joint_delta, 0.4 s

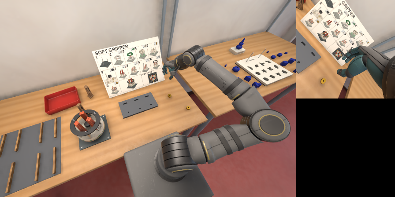R joints 107 69 110 117 -69 59 10, 433 -161 194, 3 0 -100, 99 12 3, 32, tips 12 17 104, 20 62 105, 5 62 105. Torso joints 523. Base. Camera 7 131 662, 55 -22 -80, -38 -93 0

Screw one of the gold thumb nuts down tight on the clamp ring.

R506606373497454462330505t500497500i500502500m500501500
